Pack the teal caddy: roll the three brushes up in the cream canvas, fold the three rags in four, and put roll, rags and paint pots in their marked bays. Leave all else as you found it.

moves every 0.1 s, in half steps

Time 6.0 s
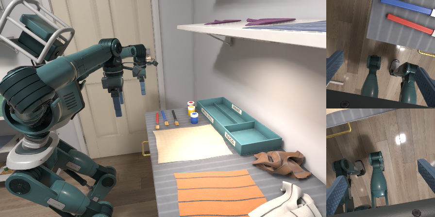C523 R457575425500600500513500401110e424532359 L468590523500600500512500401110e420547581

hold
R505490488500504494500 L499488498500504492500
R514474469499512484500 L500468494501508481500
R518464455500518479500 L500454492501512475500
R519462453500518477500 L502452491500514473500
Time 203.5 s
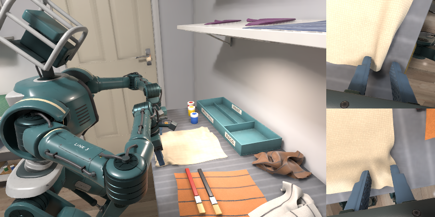C523 R491626412520598502513500401031e476576335 L484626463500600500401500487030e456578534

R500500494 L496502499
R500500494 L496500499
L496500499
R500498500 L498498501
R499480498 L499482502
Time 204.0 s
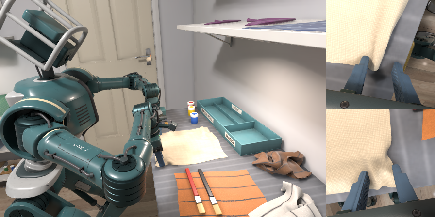C523 R491626411520598502513500401036e475576334 L483626463500600500401500487036e456578534

R501462496500500500503 L501464504500500500504
R500454494 L499456504
R501458496 L499458504
R499474498 L501474502
hold
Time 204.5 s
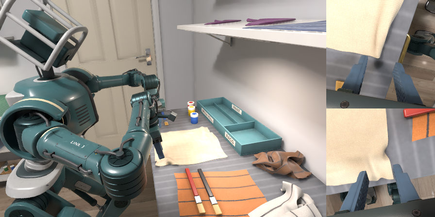C523 R491616410520598503513500401039e476571334 L483616464500600500401500487040e456574535

L500500500
hold
R501500498500498500500 L501500502
R509500489498484501500 L505500515
R518498478497470503500 L507498531
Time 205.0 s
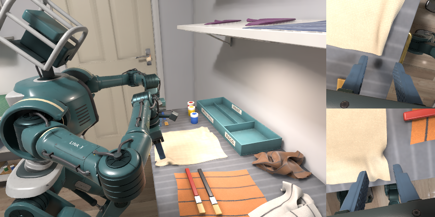C523 R492616408520598503521499402039e475571333 L484616467500600500401500487040e456574536

R521498473497464503500 L509498537
R521498473496464501500 L509498539502500499497
R519498473494464502500 L509498539
R521496473495462504497 L509496537
R521496473495462504500e486492479 L509496537
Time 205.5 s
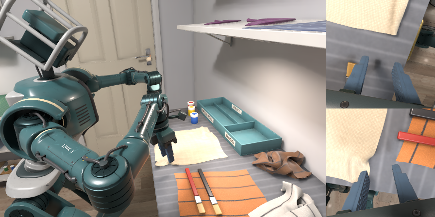C523 R498615400515599505554497416036e470571326 L486615477500600500401500487037e450573542

R521498473494464502500e486492481 L509498537
R519498473496464501500e487490483 L509498537
R521498473497462503500e490492488 L508498539
R521498471495462504500e491500490 L508498539e477494521
R519496472494464502500 L509496537
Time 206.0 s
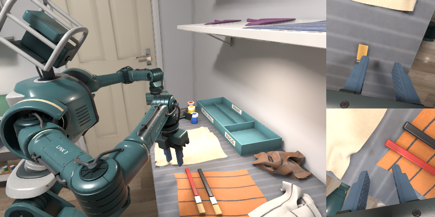C523 R504614393509599506580496440036e467569322 L489614488500600500401500487037e444572548

R519498472494464502500 L509496537
R521498473495462504500 L509498537
R521498473497462503500 L509498539
R521498471496464501500 L509498537500500500497
R521498471494464502500 L509498537
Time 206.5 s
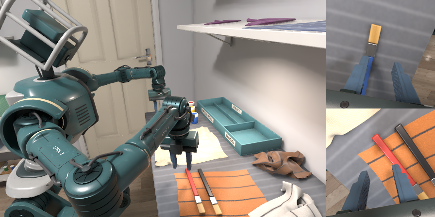C523 R509614385505600504596496472036e465569320 L491614498500600500401500487034e439571551

R521496471495464504500 L509498539
R521498473495464504500 L509496539
R521498471494462502500 L509496537
R521498471494462502500 L509498537
R519498473496466501500 L508498535
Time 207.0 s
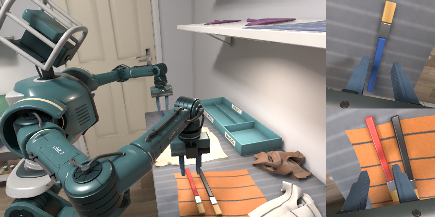C523 R515613377500600500600499507036e466568320 L494613508500600500401500487034e435571554

R512498484498480501500 L504498522
hold
L500500500
R500500500500500500500
hold
R500504500500500500497 L500502500500500500497
R500520500 L500518500
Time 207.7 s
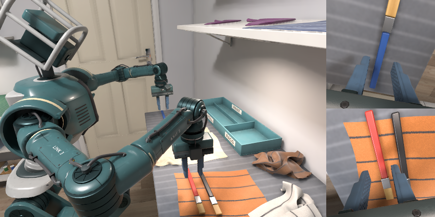C523 R516613376500600500599500513033e465568320 L494613510500600500401500487034e434571555

R499538498500502500497 L500538500
R499544496e494510495 L500546500
R499542496500502500500e497504497 L498542499
R499532498e498506499 L498530501e498508501
R500518500 L500518500
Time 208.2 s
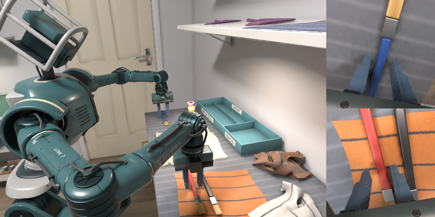C523 R516624375500600500599500511030e465571320 L494623510500600500401500487031e433574555

R500512500 L500510500
R500512500 L498512501
R500506500 L500508500
R500502500
hold
R500500500500500500497 L500500500500500500497
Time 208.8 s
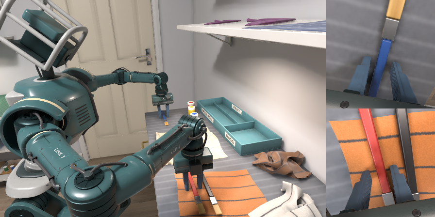C523 R515626375500600500599500512030e464572320 L494625510500600500401500487031e433575555

hold
R500500500500500500497 L500500500500500500497
hold
R500500500500500500497 L500500500500500500497
hold
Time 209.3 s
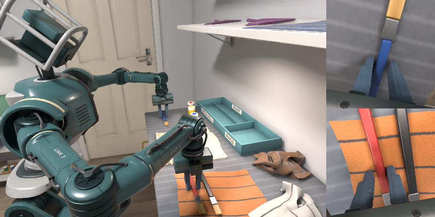C523 R515626375500600500599500512021e464572320 L494626510500600500401500487023e433575555

R500500500500500500497 L500500500500500500497
hold
R500500500500500500497 L500500500500500500497
hold
R500500500500500500497 L500500500500500500497
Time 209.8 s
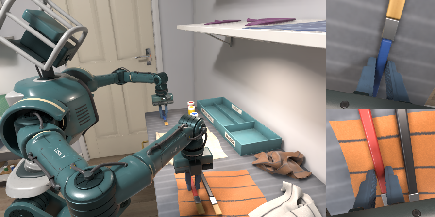C523 R515626375500600500599500512015e464572320 L494626510500600500401500487017e433575555

hold
R500500500500500500497 L500500500500500500497
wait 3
R500492500 L502484491
R500484500 L503470480500500500497
R500480500 L503464476
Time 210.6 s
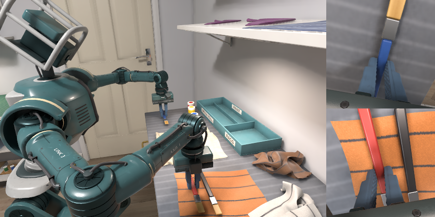C523 R515624375500600500599500512013e464571320 L494622508500600500401500487013e434574554

R500482500 L504468472
R499488502 L507480446
R497492503 L509494418
R499494502 L511500405
R499494502 L511500405e560496449
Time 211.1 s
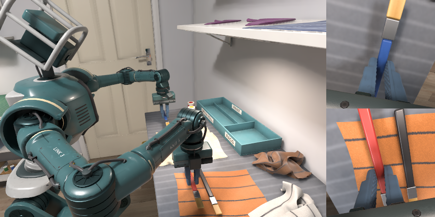C523 R515621375500600500599500512013e465570320 L496618491500600500401500487013e445574547

R497492505 L511500405
R497492505500498500500 L510500405
R499494504 L511500405
R499494502 L511500405
R497492503 L511500403
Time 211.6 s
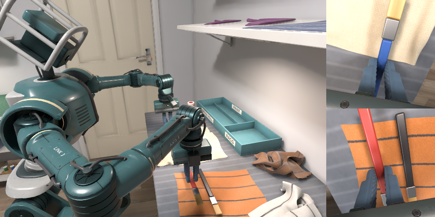C523 R515619376500600500599500512013e465570320 L499618464500600501401500487013e460574529

R497492503 L509500403
R497494503 L510500405
R499494502500498500500 L511502411498500501500
R499496502 L508510437
L502518466e507500475
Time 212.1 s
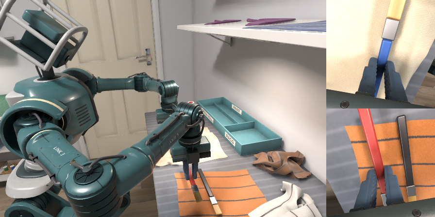C523 R514617377500600500599500513013e465569320 L501618442500600500401500487013e469574509

L501522481e504506484
L504522484e502508487
L503518489
L501512498
L500510500
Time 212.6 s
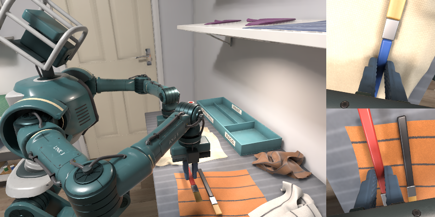C523 R514617377500600500599500513013e465569320 L502624437500600500401500487013e470576506

L500510500500500500511
hold
hold
hold
hold
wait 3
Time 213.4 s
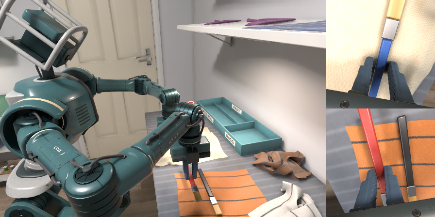C523 R514617377500600500599500513013e465569320 L502625437500600500401500487024e470576506

L499478502
L499458502
L501450502
R499500504 L500454506
R496500528 L493468531
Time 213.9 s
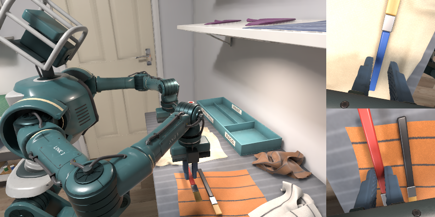C523 R514617378500600500599500513013e465569320 L501614439500600500401500487024e470572507

R493500554 L486482558
R492500565 L482490572
R490500565 L481492570500500500500
R490500565 L483492570
R490500565 L484492572
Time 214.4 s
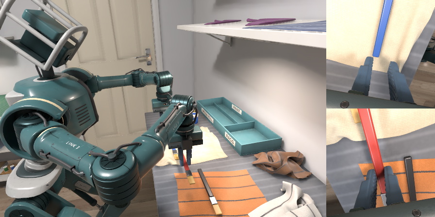C523 R511617396500600500599500513013e473570330 L497612458500600500401500487024e464572523

R492500565e528496544 L482490572e466492560
R492500565e528494546 L481490570e463490557
R490498565 L483490570
R490500565 L483492568
R491502567 L480494552
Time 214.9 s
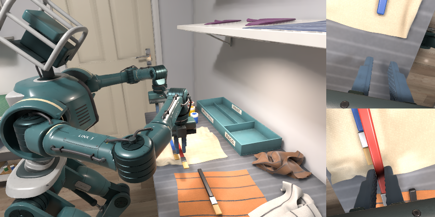C523 R509617414501600500599499513013e481570343 L492609477500600499401500487024e453571539

R490506572 L481492535
R490508572 L481492528
R490508572501500502500 L481492528
R491508574 L481494527
R491506569e512494561 L482494524
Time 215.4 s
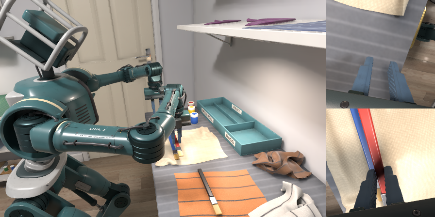C523 R506619434500600499599500513013e486571361 L487607485500600500401500487024e446570546

R494504542e506492534 L490496515
R498500513e501500510 Le493492506
L500498500502500499500
hold
hold
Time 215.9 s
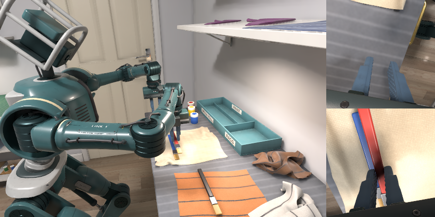C523 R506620438500600500599500513013e487570365 L486607486500600500401500487024e444569548

hold
R501506498
R503514497
R505518496
R505514496500500500509
R504508499
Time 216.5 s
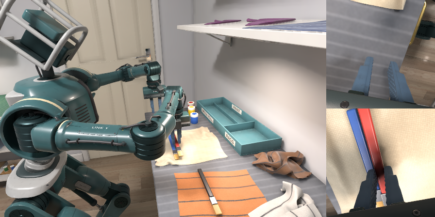C523 R507623437500600500599500513016e486572365 L486607486500600500401500487024e444569548

R502504499
hold
hold
hold
R500496500
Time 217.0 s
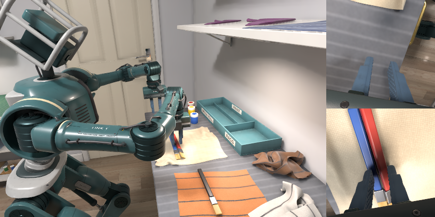C523 R507623437500600500599500513022e486572365 L486607486500600500401500487024e444569548

R499484498
R501470496
R503464495
R503466495
R501480498
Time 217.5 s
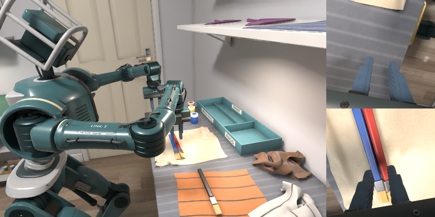C523 R507617436500600500599500513022e487569364 L486607486500600500401500487024e444569548

hold
hold
R512500463
R523500424500500500503
R527502409
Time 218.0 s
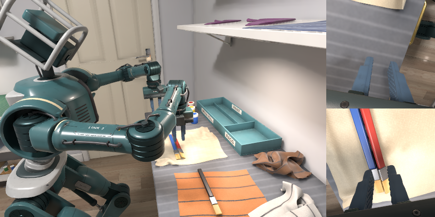C523 R510615428500600500599500513023e485569357 L486607486500600500401500487024e444569548

R526502413e478498427
R527502415499500498500e479492435
R528502412
R528502410
R526498413500500500503
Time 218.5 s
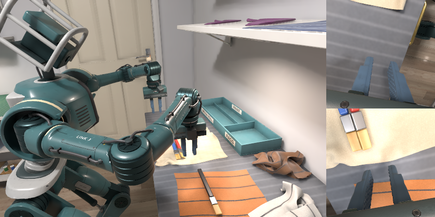C523 R517616403500600500599500513025e479569339 L486606486500600500401500487024e444570548

R526502413
R528502412500500500504
R528502412
R526502417e475496466
R518512442e480496475
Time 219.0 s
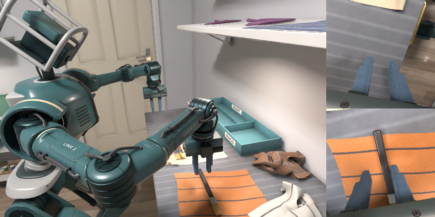C523 R524616382500600500599500513030e471569327 L486606486500600500401500487024e444569548

R509522468
R504528480 L500502500
R505526482
R503522489
R501518498
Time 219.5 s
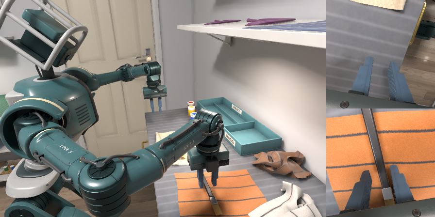C523 R526622373500600500599500513030e469571324 L486607486500600500401500487024e444569548

R500516500
R500516500
hold
hold
R501500502500500500497
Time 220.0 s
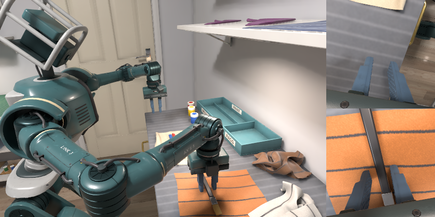C523 R526626373500600500599500513030e469572324 L486607486500600500401500487024e444569548

hold
R500500500500500500497
hold
R500500500500500500497
hold
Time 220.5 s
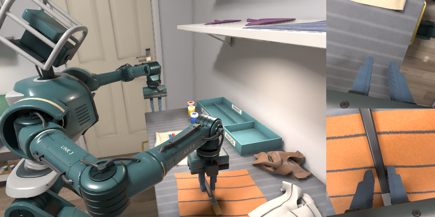C523 R526626373500600500599500513022e469572325 L486607486500600500401500487024e444569548

R500500500500500500497
hold
R500500500500500500497
hold
R500500500500500500497
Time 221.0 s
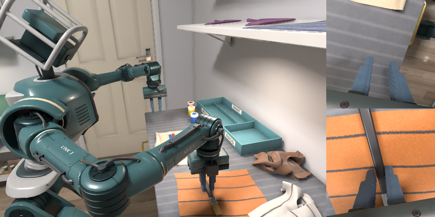C523 R526626373500600500599500513016e469572325 L486607486500600500401500487024e444569548

hold
R500500500500500500497
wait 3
R497482503
R496466507
R497460509
